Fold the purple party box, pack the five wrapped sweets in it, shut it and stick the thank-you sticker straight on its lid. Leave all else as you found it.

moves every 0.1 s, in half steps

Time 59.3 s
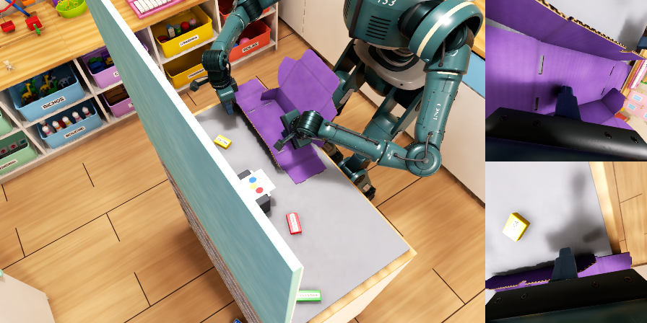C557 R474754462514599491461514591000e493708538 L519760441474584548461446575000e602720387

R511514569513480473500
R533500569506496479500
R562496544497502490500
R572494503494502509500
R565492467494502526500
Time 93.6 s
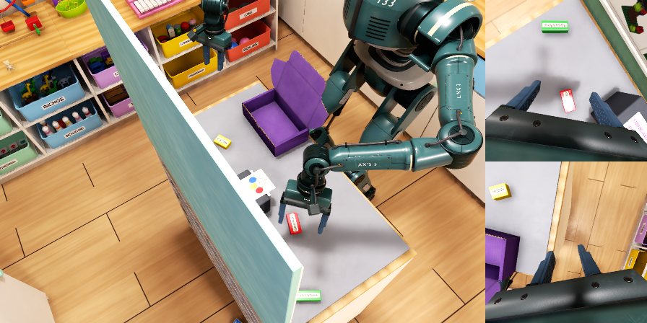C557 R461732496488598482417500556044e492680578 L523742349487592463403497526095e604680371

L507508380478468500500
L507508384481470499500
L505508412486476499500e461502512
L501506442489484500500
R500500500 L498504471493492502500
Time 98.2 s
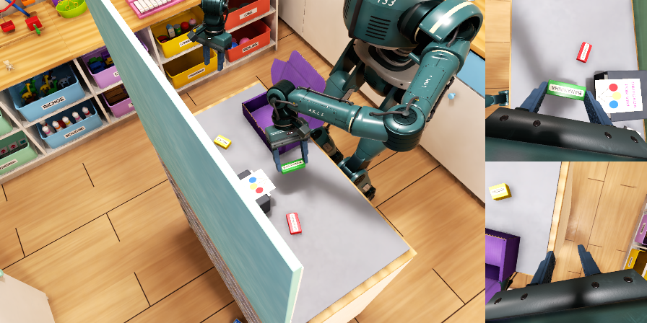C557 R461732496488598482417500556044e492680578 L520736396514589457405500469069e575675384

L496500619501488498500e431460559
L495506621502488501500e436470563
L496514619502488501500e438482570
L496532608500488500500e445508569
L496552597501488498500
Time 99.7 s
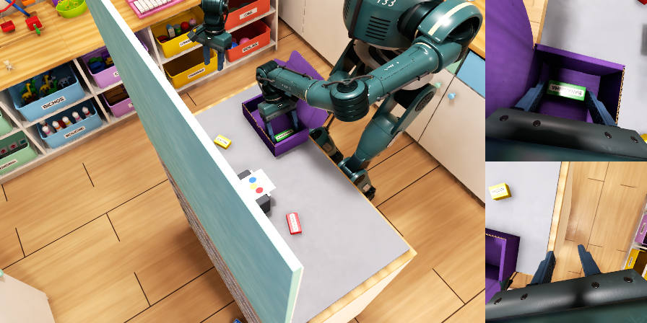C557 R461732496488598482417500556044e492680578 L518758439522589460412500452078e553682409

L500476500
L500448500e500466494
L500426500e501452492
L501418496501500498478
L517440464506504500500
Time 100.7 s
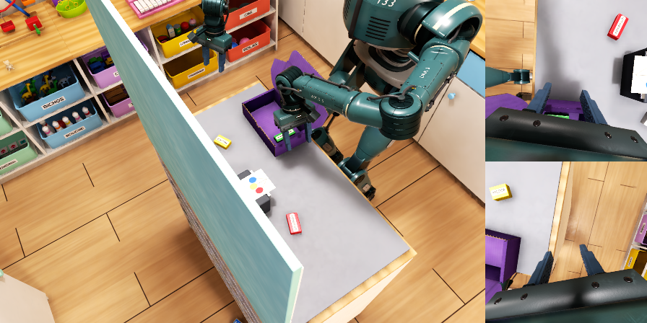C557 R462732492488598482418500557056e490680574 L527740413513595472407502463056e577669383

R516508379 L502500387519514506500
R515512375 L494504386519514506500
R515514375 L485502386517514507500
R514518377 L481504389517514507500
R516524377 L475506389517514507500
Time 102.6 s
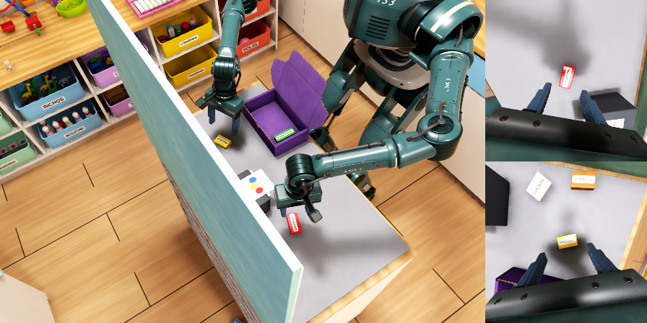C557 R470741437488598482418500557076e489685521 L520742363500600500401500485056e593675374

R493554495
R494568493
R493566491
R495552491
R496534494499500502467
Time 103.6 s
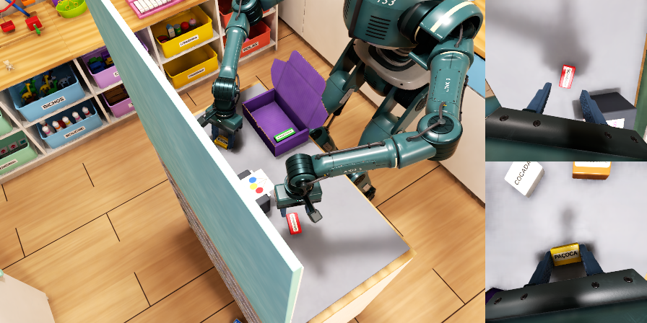C557 R468758434488598482418500557049e492693517 L520742363500600500401500485056e593675374

hold
R500500500500500500492
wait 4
R505478504500486500500
R515452510500472500500
R537434526500458500500 L500500500
R562432540501448498500
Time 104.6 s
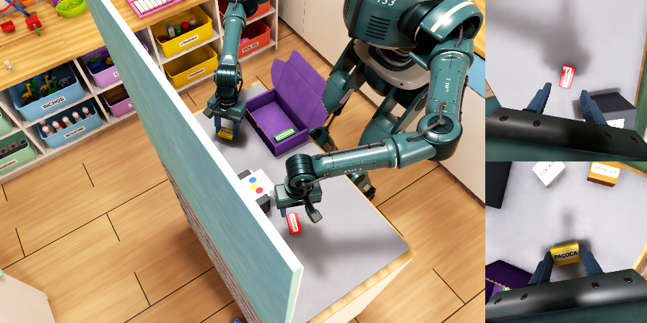C557 R473748438492598480406499535049e489690523 L520742362500600500401500485056e593675374

R579440551501442498500
R589456559501440498500
R594472561501438498500e488484562
R598488562501438498500
R592514560503440499500
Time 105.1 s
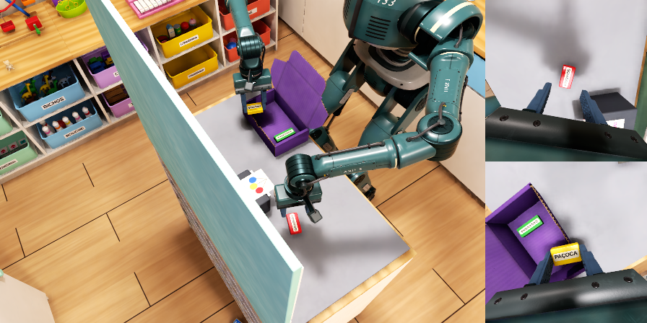C557 R497739454503598478402499480049e485685540 L520742363500600500401500485056e593675374

R580538553503442499500
R549548533501454498500
R519550512501470498500
R504552501501486498500
R500552500
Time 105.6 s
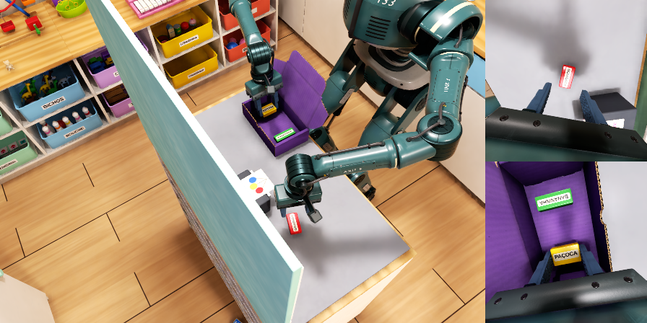C557 R506751460510598481412500452049e486691545 L520742363500600500401500485056e593675374

R500540500
R500524500500500500510
R502512501500500500509
R500504500
hold
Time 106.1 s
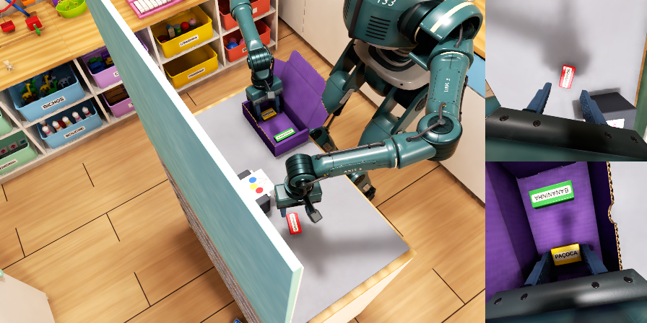C557 R506757460510598481412500452058e487694544 L520742363500600500401500485056e593675374

R500496500
R500472500
R498442499
R498420499
R495416502497506501486
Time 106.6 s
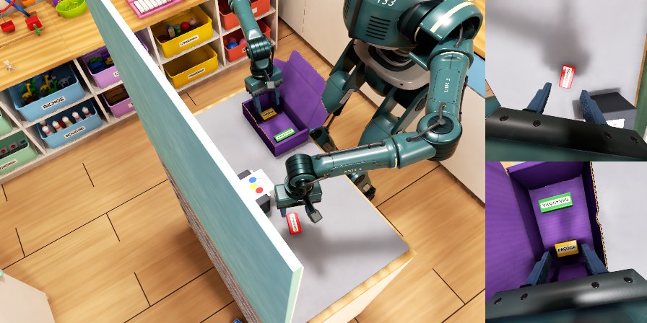C557 R506744460510598481412500452058e486689545 L520742363500600500401500485056e593675374

R473434515486534503500
R447460531474564505500
R433474538468578505500e513494602
R429478538465582506500
R429482538467582506500
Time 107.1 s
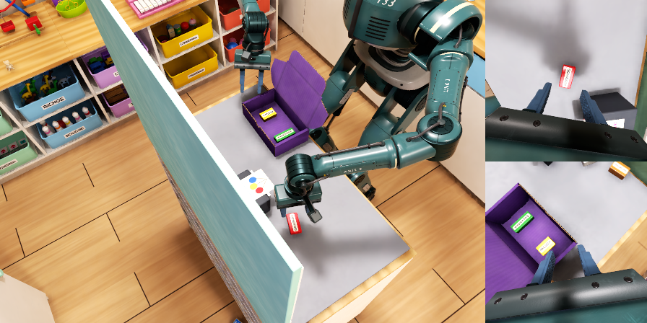C557 R490734469486589457401491514044e488685565 L520742363500600500401500485056e593675374

R431484539467582506500
R428488540467582508500
R431492539467578506500
R445494530474562505500
R465498518483542504500
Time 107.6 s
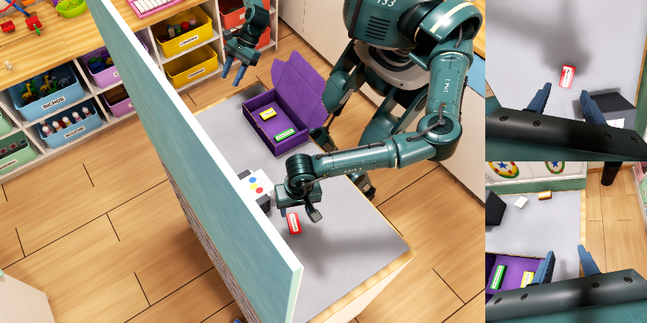C557 R473732478451575456432499573044e493690578 L520742363500600500401500485056e593675374

R481500510492522503500e500500500
hold
hold
hold
L499528497e495506502
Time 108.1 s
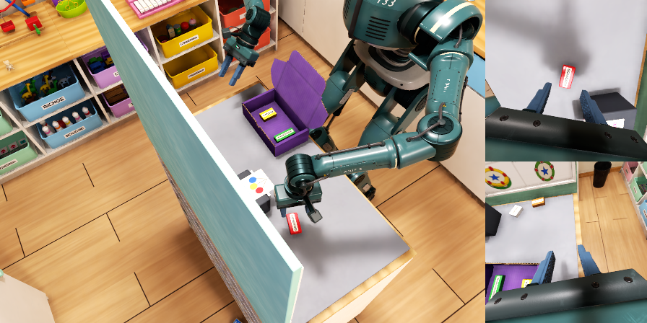C557 R472732479448574457436500577044e493690578 L520742362500600500401500485056e593675374

L498556495500498500500e491516505
L500570496
L499566497
L500552500
L499534502500500500467
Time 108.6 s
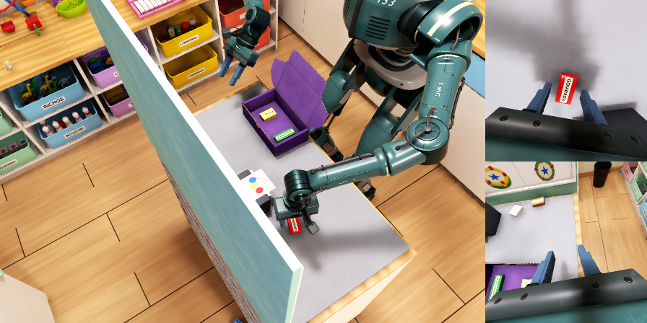C557 R472732479448574457436500577044e493689578 L520758362501600500401500484056e590682376

L500518500
hold
hold
hold
hold
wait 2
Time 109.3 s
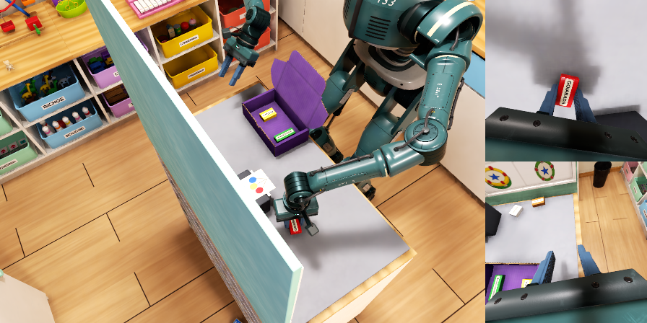C557 R472732479448574457436500577044e493689578 L520760362500600500401500484031e590683376

L498478510500508500500
L499454525500518500500
L496442559499530502500
L493444588500538500500e501468496
L491454604501540498500e493468502
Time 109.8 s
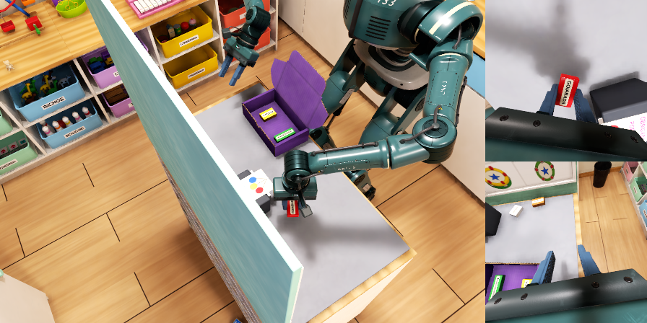C557 R472732479448574457436500577044e493689578 L519749373500600499400500504031e592677375

L492464613501540498500
L492472617500542500500
L491476619502542501500
L491484619503542499500
L490488617501540498500e451492526
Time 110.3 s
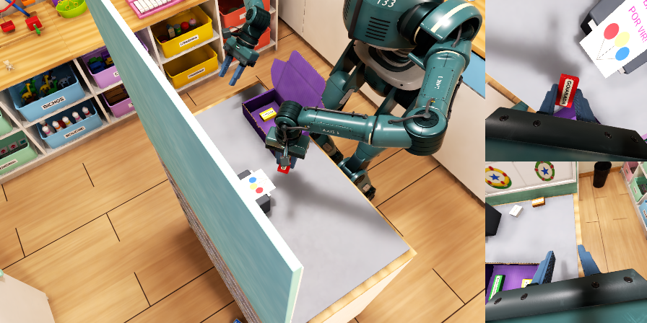C557 R472732479448574457436500577044e493690578 L516742401500600500408500538031e585674378

L490490617500540500500e446492532
L491494619500542500500e441494539
L491500621500542500500e439500545
L490504617502540501500e440504549
L491522610502542501500e442514554
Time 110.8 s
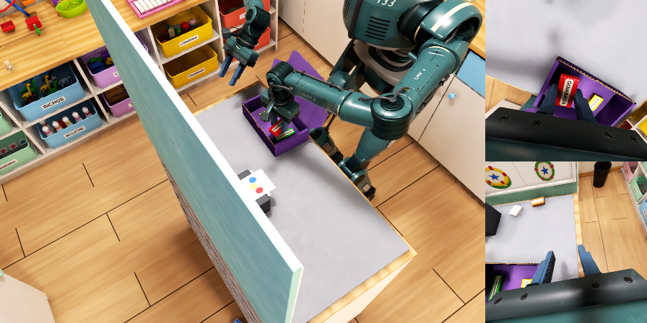C557 R472732479448574457436500577044e493690578 L513741437500600500432500573031e569673389

L493538598500540500500
L496548563500530500500
L497548523502520501500
L499550502502510501500
L500550500
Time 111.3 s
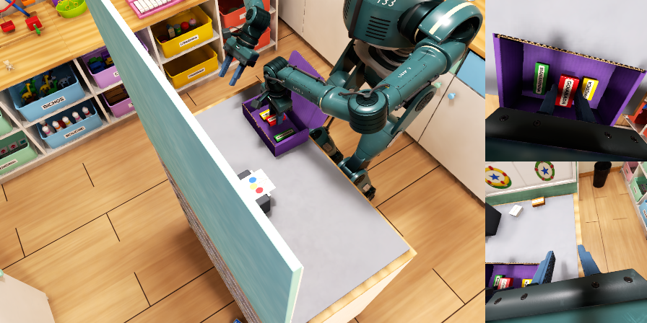C557 R472732479448574457436500577044e493690578 L512753450500600500452500588031e561680397

L500540500
L500526500500500500510
L500512500500500500509
hold
hold
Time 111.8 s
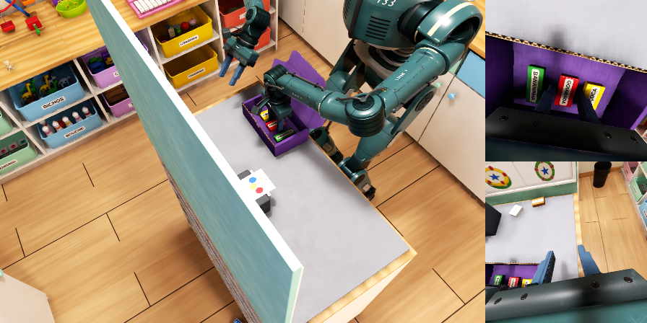C557 R472732479448574457436500577044e493690578 L512759451500600500452500588040e561684398

L501494498
L501470498
L500444500e500464494
L498422499e500450494
L494414493499500502531
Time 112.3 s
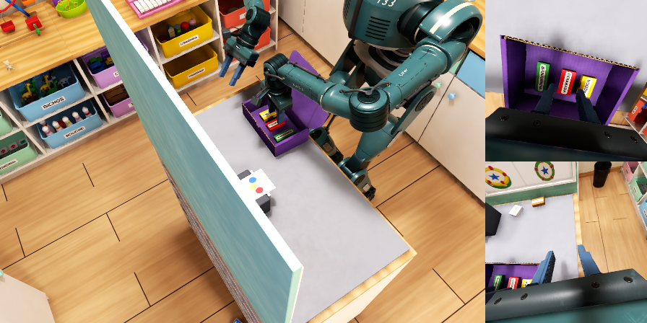C557 R472732479448574457436500577044e493690578 L512746450500600500452500588040e561677397

L467440470493502512500
L437474441488502525500
L422494426485502533500
L419498423485504533500
L420502425483504532500e507496492
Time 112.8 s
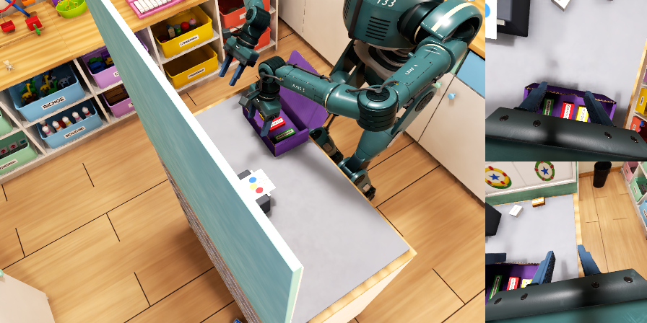C557 R472732479448574457436500577044e493690578 L494740433476596489454499589071e564672393

L419506423482504534500
L418508424484504535500
L420512425485504533500
L420516425484504535500
L423518429485504533500
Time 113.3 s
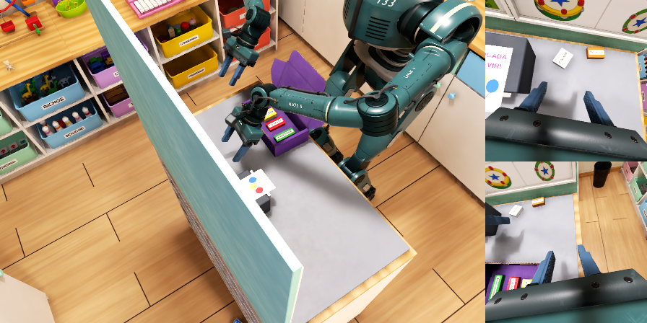C557 R472732479448574457436500577044e493690578 L473743413448582476458500591071e565676392

L440516444488502525500
L461512463491502518500
L479506483
L493504495
L497502501
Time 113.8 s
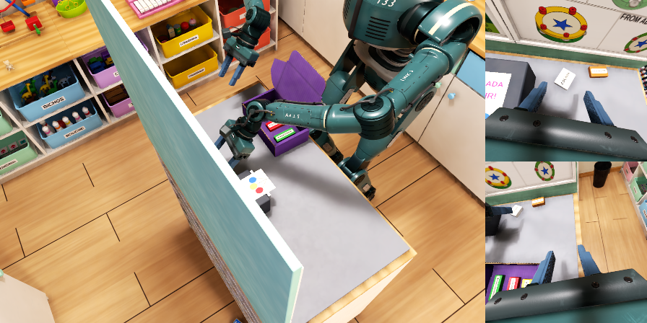C557 R472732479448574457436500577044e493690578 L466745406439575472459500591071e564680393

hold
hold
hold
L482520491503502493500
L462538481507502483500
L456550480509502478500
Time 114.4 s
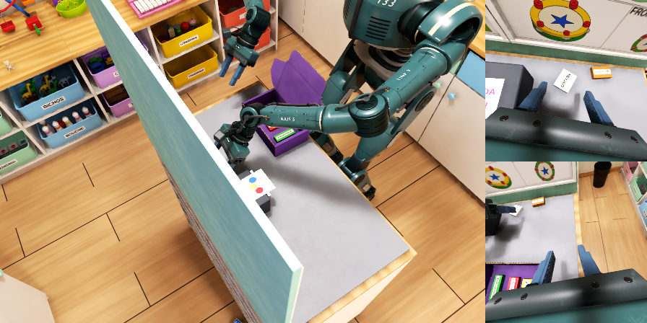C557 R472732479448574457436500577044e493690578 L462749404444579475460501591071e561683398

L461550485510504480500
L472542489507502488500
L484530492501500496460
L493516497
hold
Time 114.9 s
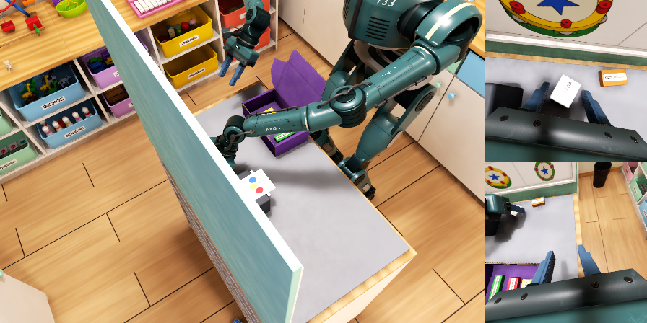C557 R472732479448574457436500577044e493690578 L455759401451585479461500592059e554691411

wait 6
L500500500500500500490
hold
hold
hold
hold
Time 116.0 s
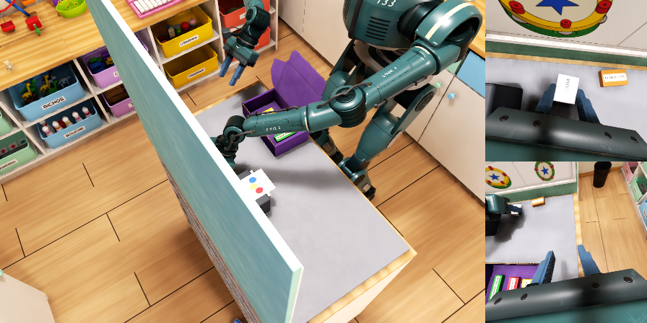C557 R472732479448574457436500577044e493690578 L455759401451585479461500592039e554691411

L507478505500486500500
L518456514500472500500
L541442531501456498500
L567444548501442498500
L583452557500436500500
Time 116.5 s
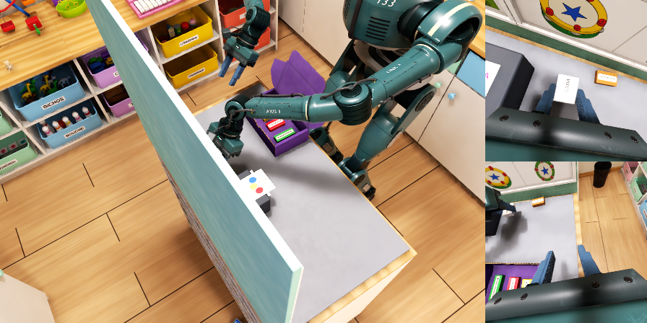C557 R472732479448574457436500577044e493690578 L464748407460585466435500576039e555681406

L588464561500434500500e497464503
L591476564501434498500e486476518
L592482567501436498500e487486521
L594488567501436498500
L594488567501434498500
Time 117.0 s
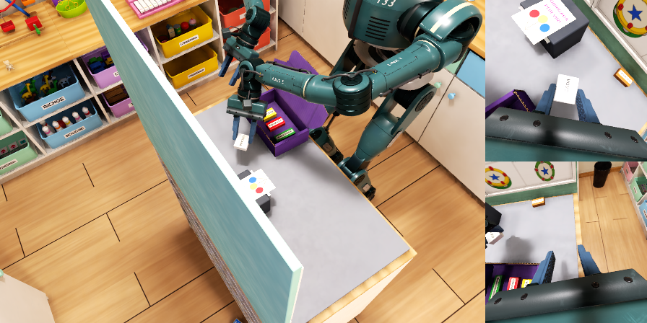C557 R472731479448574457436500577044e493689578 L487741425485585449403499526039e553676409

L594496567501434496500e484512530
L593502569501434496500e482496534
L592518567501434498500e482484536
L582532558501436498500e485484533
L554544538501450498500e489496528
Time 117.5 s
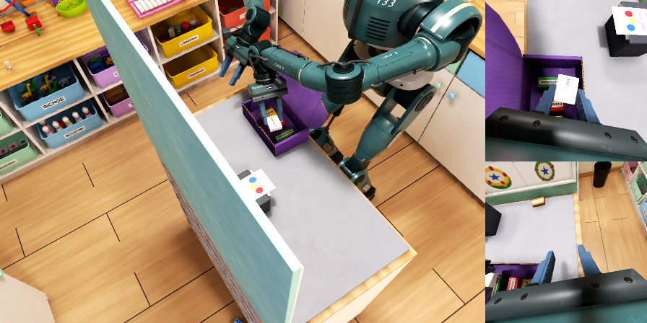C557 R472732479448574457436500577044e493690578 L511743442517585449406499466039e549674416

L520544519503466499500e492514520
L506538507503482499500
L501530503
L500524500
L500520500500502500510
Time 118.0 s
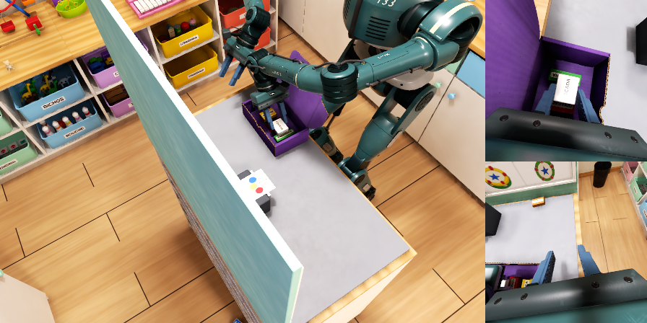C557 R472732479448574457436500577044e493690578 L514753444525585453412500452039e548678419

L500512500500500500509
L499504502
hold
L500494500
L500472500
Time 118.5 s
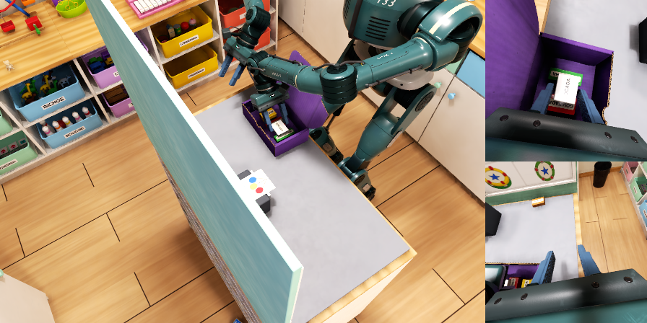C557 R472732479448574457436500577044e493690578 L514754444525585453412500452048e548679420

L500446500
L500438500
L504442500502502501497e504456489
L529440497510508506500e520432461
L558434495521514513500e546422421
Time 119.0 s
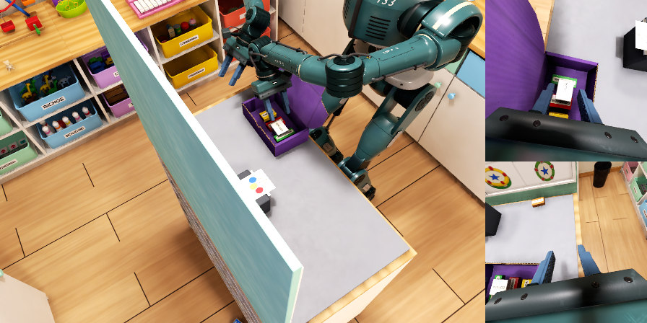C557 R471732479448574457436500577044e493689578 L516738444522587455411499454045e550667415

L572432492528516517500e563436407
L575432489528516517500
L577434485528516517500
L576438481528516517500
L578444471528518517500
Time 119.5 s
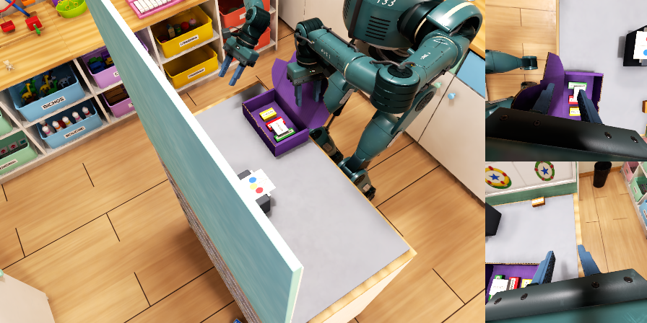C557 R472732479448574457436500577044e493690578 L536720441500597477406492468045e572654389

L576454466526516517500
L559472465521512513500
R496500494500500500533 L539488472514508508500
R479504461 L517498483
R461506424
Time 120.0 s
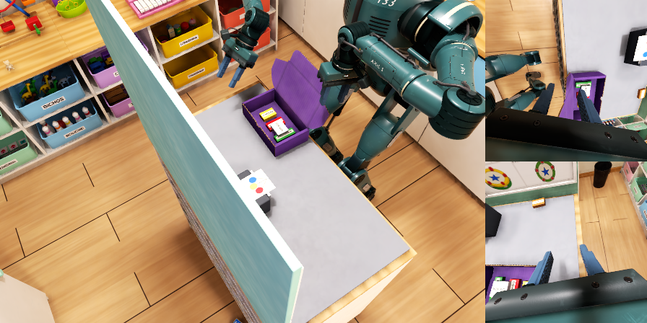C557 R470732475448574457436500577056e492690575 L550713434487599493404486476045e597657375

R451508405
R451510405 L500500500500500500500
R453512406
R453516406e490506406
R451522407
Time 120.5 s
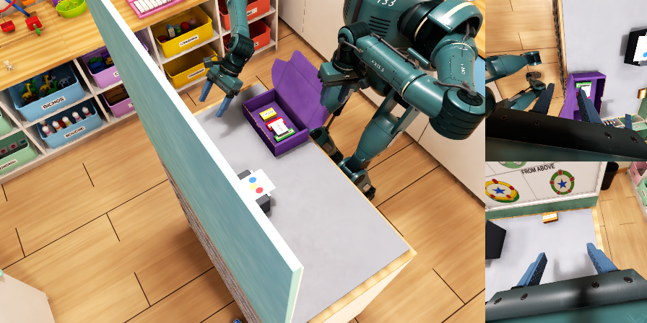C557 R458735450448574457436500577077e487694549 L550714434488599493404486476045e597657375

R453526408
R454530409
R455530413
R464524434
R476516456
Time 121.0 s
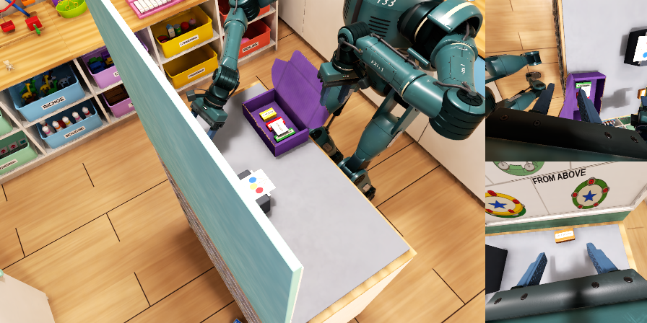C557 R446743427449574457436500577077e491697525 L550714434488599493404486476045e597657375

R487508478
hold
R497502501
hold
hold
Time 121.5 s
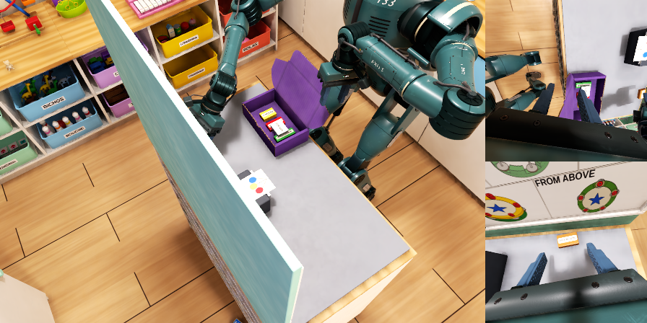C557 R445744424448574457436500577077e492697521 L550714434488599493404486476045e597657375

hold
R485520490
R468542479500502500500
R462552472500504500500
R464548473
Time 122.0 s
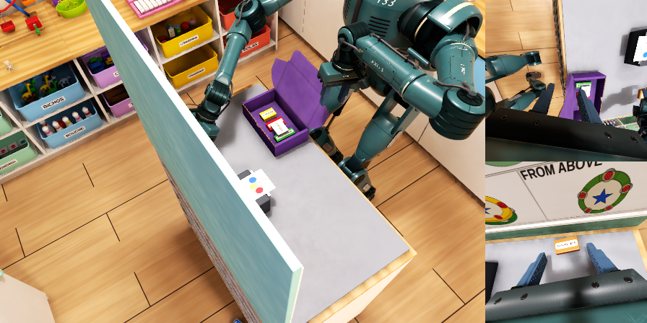C557 R439751420448574458437500578077e496699513 L550714434488599493404486476045e597657375

R473538481
R482526486502502501468
R490512492
R497502497499500502500
hold
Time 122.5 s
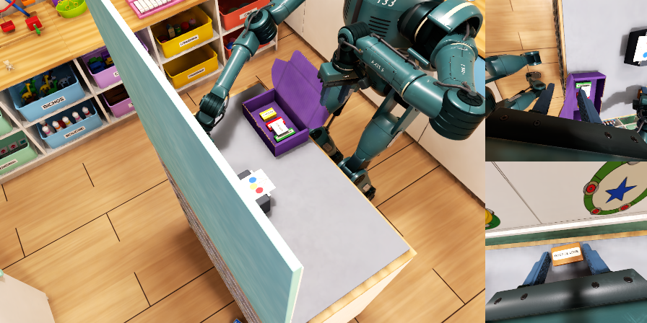C557 R435757417447574459438500578058e502700503 L550714434488599493404486476045e597657375

hold
hold
hold
hold
R506478502500490500500
R515456506500480500500
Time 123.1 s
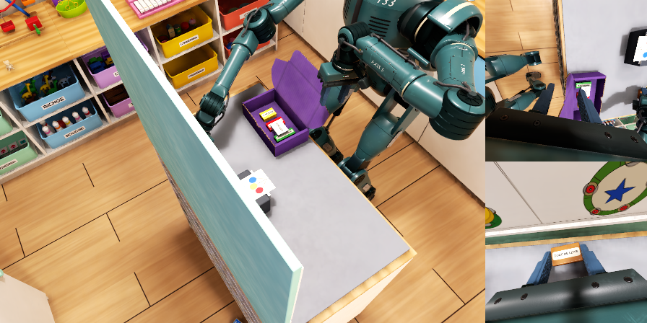C557 R435756417448574457436500577054e500700505 L550714434488599493404486476045e597657375

R531444519501472498500
R551444529501466498500
R567448537498460499500
R581454545498456499500
R593462554501452498500
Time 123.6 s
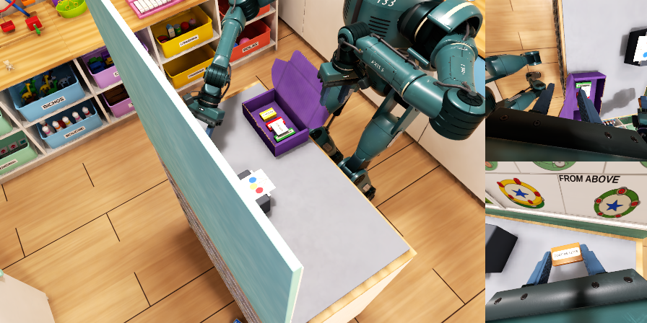C557 R449741426464573442415500552054e489697531 L550714434488599493404486476045e597657375

R599468554501452498500
R601474555501452498500e491484587
R601480555501450498500e497484578
R600486557501450498500e502486572
R603490556501452498500
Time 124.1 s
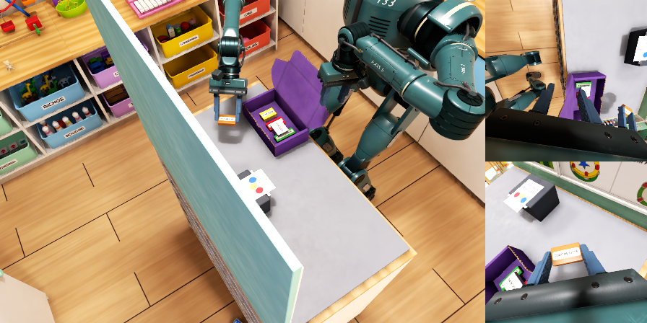C557 R476735441493574433401499510054e487693554 L550714434488599493404486476045e597657375

R603496556501452498500
R603502556501450498500
R595518553501450498500
R584544548500452500500
R563560536500456500500
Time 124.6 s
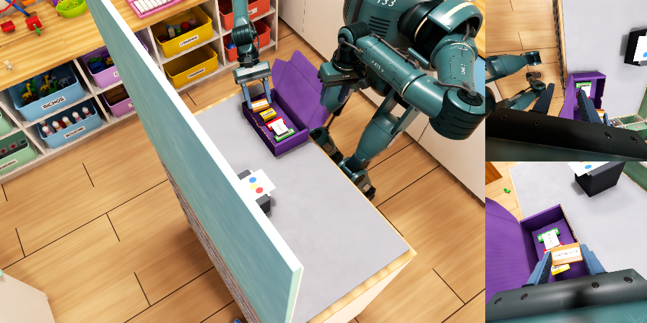C557 R501739456522574437406499466054e490695566 L550714434488599493404486476045e597657375

R532556517501468498500
R509546504501480498500
R502534501
R501526503
R499522502
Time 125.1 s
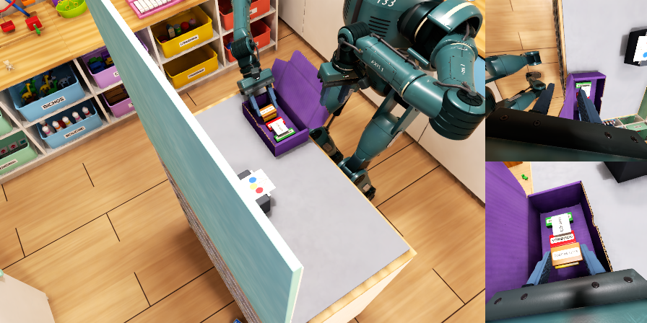C557 R505750458533574441413500451054e492700566 L550714434488599493404486476045e597657375

R500516500500500500510
R501508498500500500509
hold
hold
R498486499
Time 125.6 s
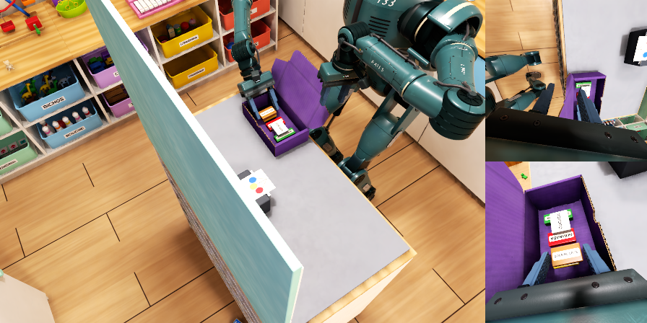C557 R505753458533574441413500451063e492701565 L550714434488599493404486476045e597657375

R498460499
R498442499
R500442500
R502448505507514494482
R506452513520544482500
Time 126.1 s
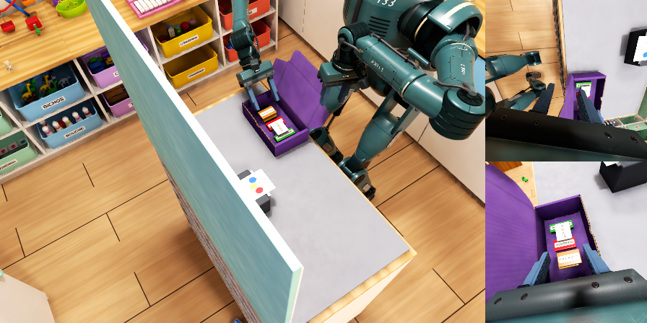C557 R505741458532574441412501452063e491696566 L550714434488599493404486476045e597657375

R509454521530568473500e492456514
R511454526533576470500
R511456526535578471500
R511458526536578469500
R513458527534578468500
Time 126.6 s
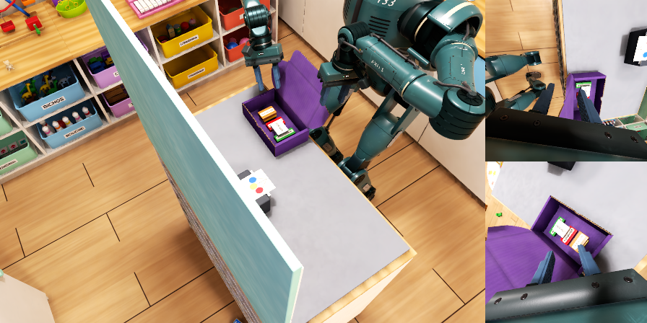C557 R508728465514586451408530525045e488685567 L550714434488599493404486476045e597657375

R514460529533576470500
R513460531532578474500e490462481
R515464534526582478500e494460489
R516466536519586484500
R517468539517588490500
